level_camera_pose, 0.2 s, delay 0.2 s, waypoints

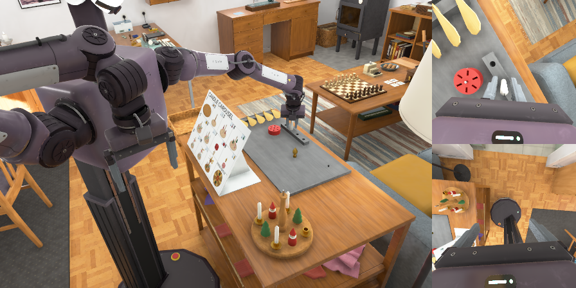R -183 409 498, 0 100 0, -85 0 -53, 110. L 305 821 1295, 6 97 25, 97 0 -23, 28. Base. Camera 1651, -5 57 82, 100 9 0
R454602374500600500415500447110 L576705574506597525597500477028 B500500500

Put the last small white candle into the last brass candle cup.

L576706574507596526597500477000
